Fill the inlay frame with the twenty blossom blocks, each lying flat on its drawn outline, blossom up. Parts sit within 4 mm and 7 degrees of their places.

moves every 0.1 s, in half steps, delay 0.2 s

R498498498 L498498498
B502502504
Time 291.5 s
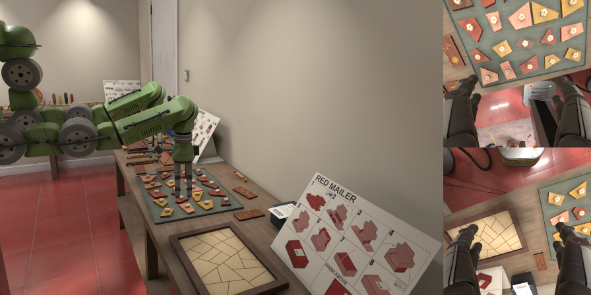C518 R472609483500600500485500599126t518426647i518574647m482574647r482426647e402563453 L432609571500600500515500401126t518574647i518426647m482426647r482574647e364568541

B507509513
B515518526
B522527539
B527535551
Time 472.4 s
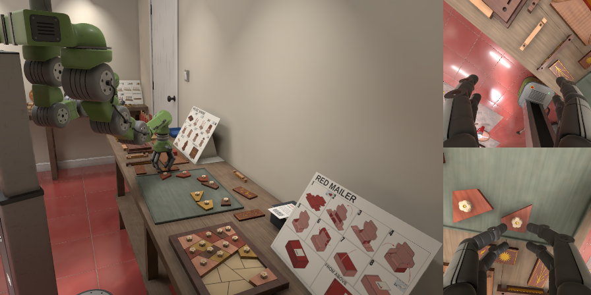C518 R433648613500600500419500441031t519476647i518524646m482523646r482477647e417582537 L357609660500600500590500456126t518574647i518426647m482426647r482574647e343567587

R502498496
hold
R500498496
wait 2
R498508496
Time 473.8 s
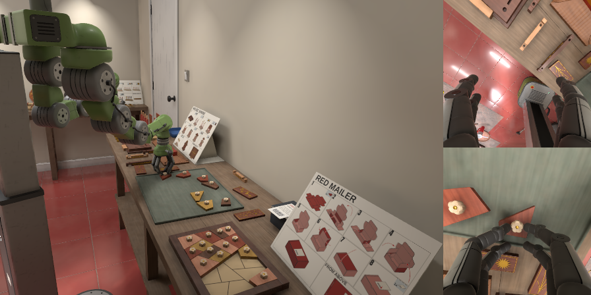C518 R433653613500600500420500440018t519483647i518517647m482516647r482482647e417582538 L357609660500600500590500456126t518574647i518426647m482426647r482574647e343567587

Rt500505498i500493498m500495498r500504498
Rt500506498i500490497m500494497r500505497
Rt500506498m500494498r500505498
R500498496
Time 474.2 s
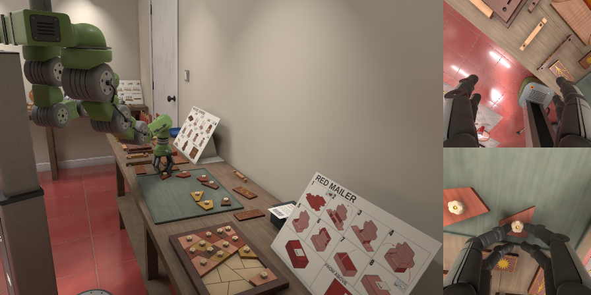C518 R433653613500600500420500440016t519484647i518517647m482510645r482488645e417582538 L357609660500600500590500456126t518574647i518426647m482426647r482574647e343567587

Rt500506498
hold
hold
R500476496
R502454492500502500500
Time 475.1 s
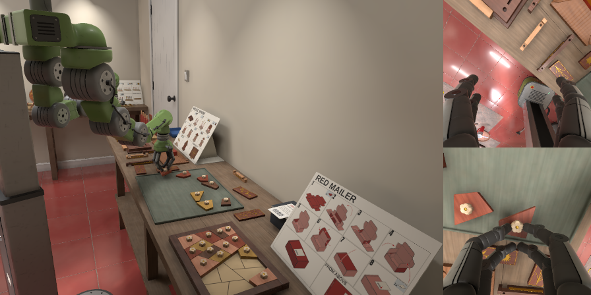C518 R435644607500600501414500448016t519485647i518517647m482507644r482491645e417586531 L357609661500600499590500456126t518574647i518426647m482426647r482574647e343567587

R542498377498560500500
R542500377498562502500
R544502378498562502500
R544502378496560500500
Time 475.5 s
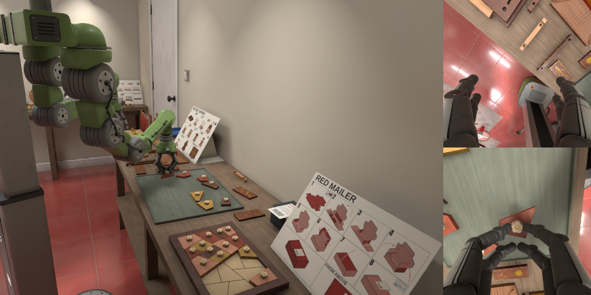C518 R444642583500600502401500489016t519485647i518517647m482507644r482491645e417596511 L357608660500600499590500456126t518574647i518426647m482426647r482574647e343567588

R544502378496560500500
R544500378496562500500
R545502376496562500500
R544502378498560500500
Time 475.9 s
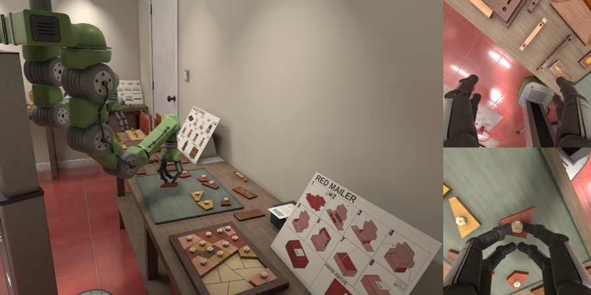C518 R454642557500600501406500534016t519485647i518517647m482507644r482491645e415601493 L357609660500600499590500456126t518574647i518426647m482426647r482574647e343567588

R544502378498560500500
R545502376498562500500
R542502377496562500500
R542500377496562502500
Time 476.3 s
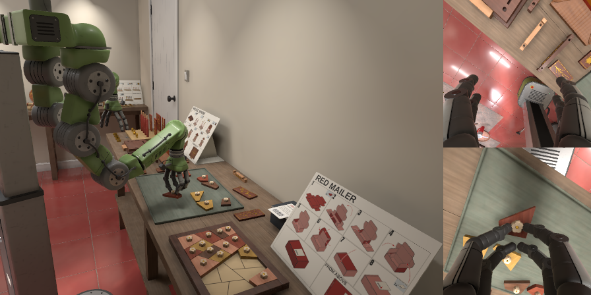C518 R462642534500600501426499567016t519485647i518517647m482507644r482491645e409603480 L357609660500600500590500456126t518574647i518426647m482426647r482574647e343567588

R544500378498562500500
R545502376498562500500e488494490 Le500502500
R543502375496560500500
R543500375496560500500
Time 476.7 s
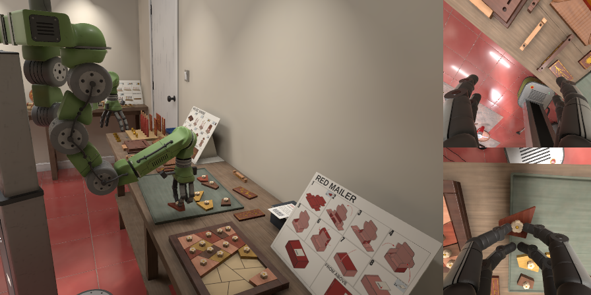C518 R472642508500600502464498593016t519485647i518517647m482507644r482491645e405603476 L357609660500600500590500456126t518574647i518426647m482426647r482574647e343567588

R542502377498562500500
R542502377498562500500
R545500376496562500500
R545500376496562500500
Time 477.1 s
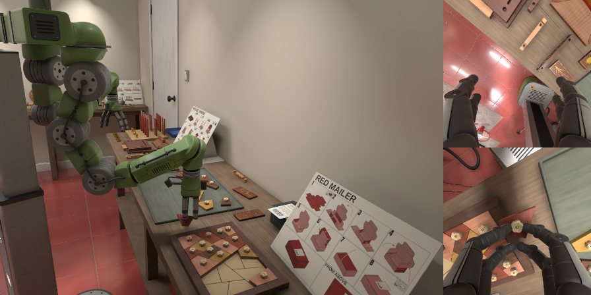C518 R481642482500600502508498600016t519485647i518517647m482507644r482491645e409603476 L357609660500600500590500456126t518574647i518426647m482426647r482574647e343567588

R543500375496560500500
R543500375498560500500
R543500375498562500500
R540500377498560500500
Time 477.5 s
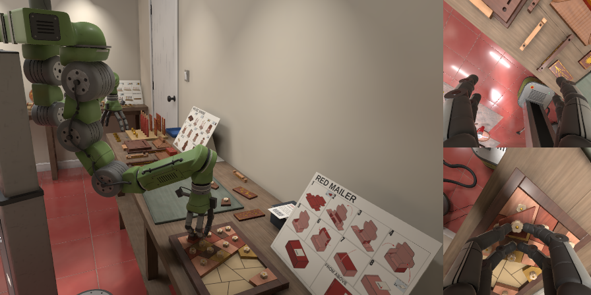C518 R492642453499600501556499583016t519485647i518517647m482507644r482491645e422602471 L357609660500600500590500456126t518574647i518426647m482426647r482574647e343567588

R538504389496554498500
R531508407496546498500
R520510435498534500500
R512510458498520500500
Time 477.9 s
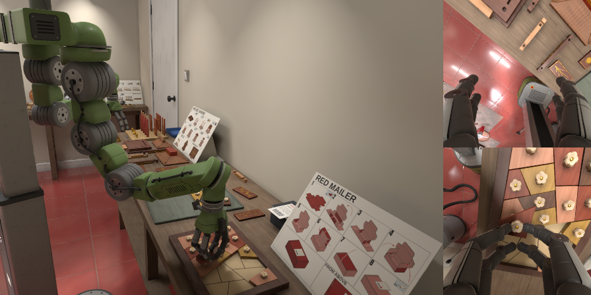C518 R501644430499600501584500555016t519485647i518517647m482507644r482491645e434600462 L358608660500600500590500456126t518574647i518426647m482426647r482574647e343567588

R505504480498510498500
hold
hold
R498500500
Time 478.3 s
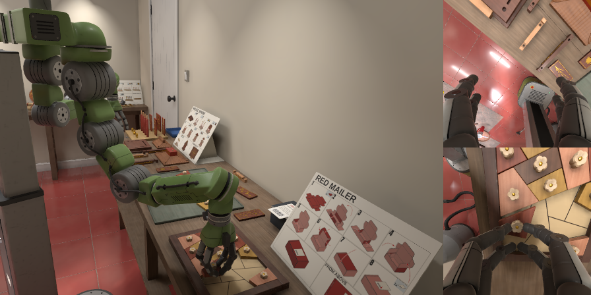C518 R503645424500600500589500546016t519485647i518517647m482507644r482491645e436600459 L358608660500600500590500456126t518574647i518426647m482426647r482574647e343567588

hold
Re502512498
R498508500500498500500
R498516500
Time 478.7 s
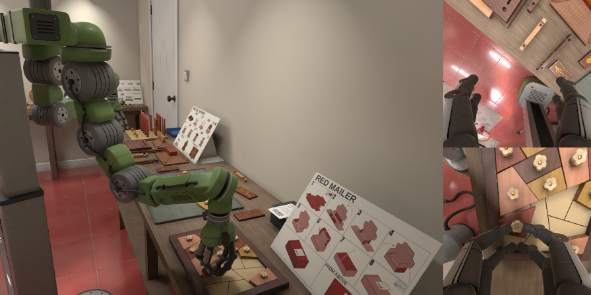C518 R502645425500600500589500546016t519485647i518517647m482507644r482491645e436601459 L357608660500600500590500456126t518574647i518426647m482426647r482574647e343567588

R498516498
R498516500
R496514500
R496512502
